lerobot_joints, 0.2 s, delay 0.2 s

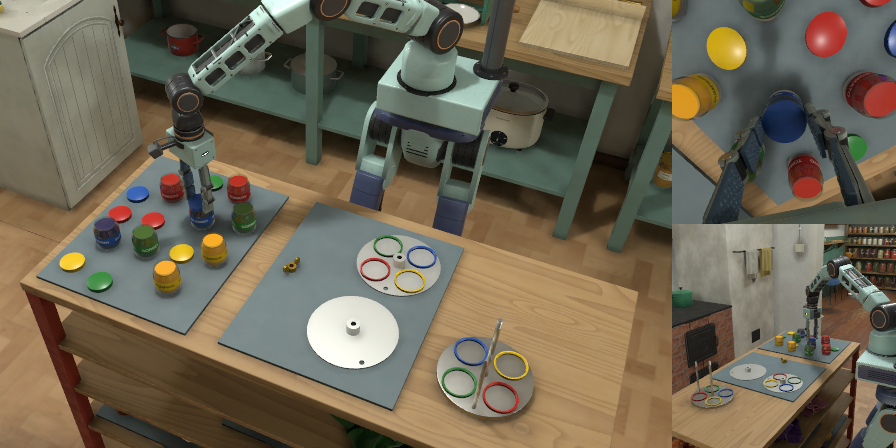R joints 29 57 -13 68 13 56 -24, 534 -367 888, 0 1 -100, -34 -94 0, 53. Torso joints 397. Base. Camera 1588 412 1999, -68 -28 -68, -41 91 3
{"j1.pos": 29.1, "j2.pos": 57.3, "j3.pos": -12.8, "j4.pos": 68.4, "j5.pos": 13.2, "j6.pos": 56.1, "j7.pos": -23.6, "grip.pos": 38, "t1.pos": 396.8, "forward.pos": 0.0, "left.pos": 0.0, "turn_left.pos": 0.0}

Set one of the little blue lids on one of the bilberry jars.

{"j1.pos": 28.3, "j2.pos": 58.5, "j3.pos": -14.2, "j4.pos": 68.5, "j5.pos": 15.0, "j6.pos": 55.0, "j7.pos": -24.7, "grip.pos": 29, "t1.pos": 395.6, "forward.pos": -0.2, "left.pos": 0.0, "turn_left.pos": 0.0}
